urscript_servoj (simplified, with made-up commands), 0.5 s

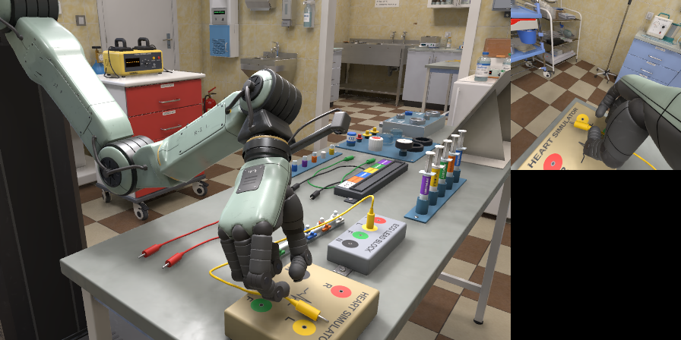R joints -12 38 85 -38 -98 82, 785 22 70, 37 6 -93, 23 -97 3, 9, tips 22 36 128, 23 77 130, 8 53 90, -13 48 80. Torso joints 498. Base. Camera 1053 -318 375, -66 68 -33, 72 70 1
servoj([-0.2109, 0.6696, 1.4828, -0.6706, -1.7134, 1.4255])
rq_move(235)
set_thumb([0.022, 0.036, 0.128])
set_index([0.023, 0.077, 0.130])
set_middle([0.008, 0.053, 0.090])
set_ring([-0.013, 0.048, 0.080])
set_torso([0.498])
set_base([0.000, 0.000, 0.0000])

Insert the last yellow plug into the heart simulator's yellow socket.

servoj([-0.2112, 0.7168, 1.3809, -0.6731, -1.7294, 1.4130])
set_thumb([0.022, 0.036, 0.129])
set_index([0.024, 0.076, 0.131])
set_base([0.000, 0.000, 0.0003])
